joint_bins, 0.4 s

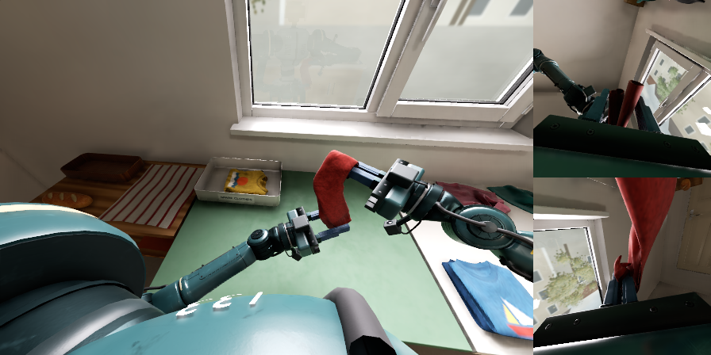R joints 68 55 -81 123 -60 -1 -53, 449 -12 391, 40 92 0, -91 39 -15, 4. L joints 1 17 -34 106 133 -23 66, 420 -38 247, 51 -81 30, 85 53 -1, 45. Torso joints 471. Base. Head 22 42. Camera 107 31 626, 69 28 -67, 38 -93 0

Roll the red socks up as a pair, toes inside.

128 128 128 128 128 128 128 1 128 128 128 128 128 128 128 90 128 128 128 128 128 128
